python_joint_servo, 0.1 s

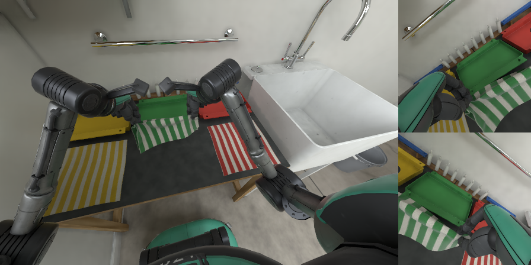R joints 35 13 -24 127 11 -107 34, 487 -92 169, 1 10 -100, 100 -1 1, 1, tips 14 39 123, 25 49 125, 6 61 123, -10 43 56, -22 41 51. L joints 39 21 -28 127 19 -105 40, 488 97 171, 1 -9 -100, -100 1 -1, 0, tips 17 -52 120, 24 -55 125, 6 -50 121, -10 -43 56, -22 -42 51. Torso joints 200. Base. Head -14 42. Camera 157 -20 500, 59 -18 -79, -24 -97 4
right.servo_j([0.615, 0.233, -0.425, 2.209, 0.187, -1.869, 0.593])
right.gripper.move(0.001)
right.move_thumb(0.014, 0.039, 0.123)
right.move_index(0.025, 0.049, 0.125)
right.move_middle(0.006, 0.061, 0.123)
right.move_ring(-0.010, 0.043, 0.056)
right.move_little(-0.022, 0.041, 0.051)
left.servo_j([0.684, 0.367, -0.483, 2.208, 0.324, -1.840, 0.701])
left.gripper.move(0.000)
left.move_thumb(0.017, -0.052, 0.120)
left.move_index(0.024, -0.055, 0.125)
left.move_middle(0.006, -0.050, 0.121)
left.move_ring(-0.010, -0.043, 0.056)
left.move_little(-0.022, -0.042, 0.051)
torso.move(0.200)
base.move(0.000, 0.000, 0.000)
head.move(-0.245, 0.733)

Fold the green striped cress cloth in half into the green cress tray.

right.servo_j([0.606, 0.238, -0.425, 2.184, 0.184, -1.835, 0.588])
right.gripper.move(0.000)
right.move_thumb(0.016, 0.048, 0.120)
right.move_index(0.022, 0.042, 0.123)
right.move_middle(0.006, 0.060, 0.123)
right.move_little(-0.021, 0.041, 0.052)
left.servo_j([0.673, 0.370, -0.488, 2.186, 0.316, -1.808, 0.697])
left.move_thumb(0.019, -0.069, 0.110)
left.move_index(0.021, -0.041, 0.118)
left.move_middle(0.005, -0.043, 0.118)
left.move_little(-0.022, -0.042, 0.052)
